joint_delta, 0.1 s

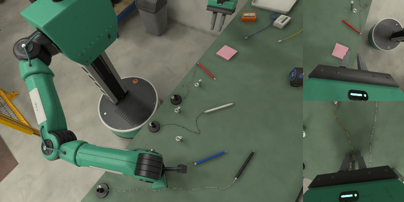R joints 67 30 -59 66 -115 96 -21, 742 -274 12, 3 3 -100, 76 -65 0, 24. L joints 55 59 -35 99 91 -104 129, 573 379 155, 4 -32 -95, -100 -10 -1, 24. Torso joints 598. Camera 875 -269 753, -44 26 -86, 75 63 -20

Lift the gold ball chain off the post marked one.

R500499499497500500499497 L500499500499500500500500
